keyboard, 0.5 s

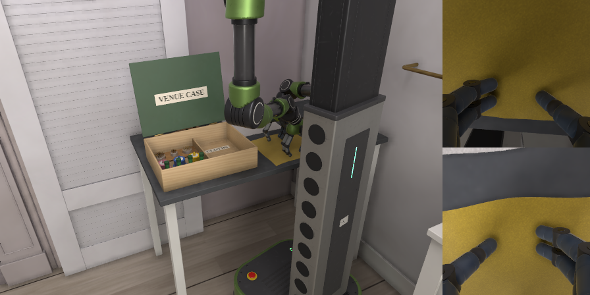R 230 698 1421, 0 100 0, 91 0 41, 46, tips 0 -32 145, 12 31 146, -12 31 146. L 296 698 1276, 0 100 0, 91 0 41, 46, tips 0 32 145, 12 -31 147, -12 -31 147. Base. Camera 715, -2 46 89, 100 4 0

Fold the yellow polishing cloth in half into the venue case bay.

R> x8 thumb 0 -2 0 index 0 -5 0 middle 0 -5 0 L> x24 thumb 0 -7 0 index 0 3 0 middle 0 3 0
